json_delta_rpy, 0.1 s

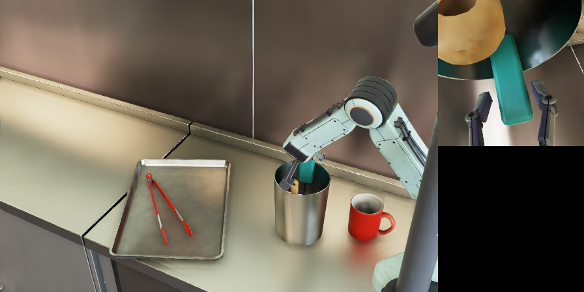R 389 50 202, 55 -50 -66, 68 73 1, 52. Camera -482 628 975, 75 -30 -58, -40 -92 -4

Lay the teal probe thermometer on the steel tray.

{"arm": {"grip": 0.13}}
